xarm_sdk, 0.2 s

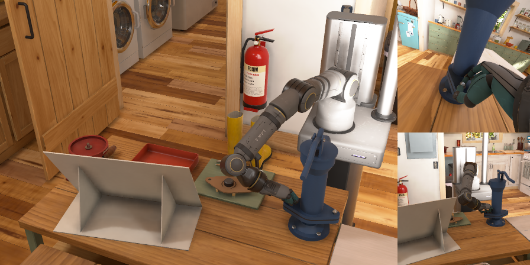R 507 -38 74, -44 31 -84, 29 94 19, 4, tips 18 28 89, 15 50 92, 5 37 53. Base. Camera 1649 198 1035, -77 -36 -53, -41 91 -2
arm.set_servo_cartesian([506.8, -38.0, 74.1, 167.5, -30.2, 169.0])
arm.set_gripper_position(37)
arm.move_thumb(18.1, 27.6, 89.3)
arm.move_index(15.1, 50.0, 91.6)
arm.move_middle(5.3, 37.4, 53.2)
base.move(0.0, 0.0, 0.0)

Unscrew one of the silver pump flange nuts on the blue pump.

arm.set_servo_cartesian([507.6, -37.5, 73.5, 169.2, -28.6, 160.4])
arm.set_gripper_position(87)
arm.move_thumb(17.1, 22.6, 90.8)
arm.move_index(15.1, 52.0, 91.6)
arm.move_middle(5.3, 36.9, 53.6)
base.move(0.1, -0.1, 0.0)
